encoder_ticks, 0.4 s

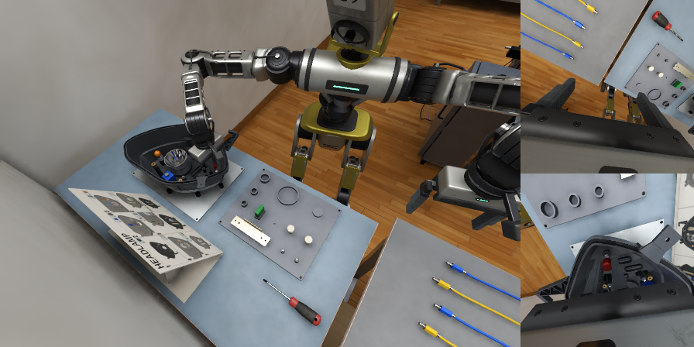R joints 62 86 -65 118 -93 90 -39, 343 -383 153, -1 0 -100, 94 -33 -1, 16. L joints 124 44 -103 87 -66 103 -138, 459 240 366, 0 0 -100, 0 -100 0, 110. Torso joints 393. Base. Camera 763 -15 836, -52 -23 -82, -32 94 -7
2757,3022,1312,3389,994,3068,1604,16,3463,2548,875,3032,1295,3216,483,110,393,0,0,2048

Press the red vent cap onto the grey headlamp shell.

2752,3022,1309,3389,989,3060,1605,0,3463,2548,875,3032,1295,3216,483,110,393,0,0,2048
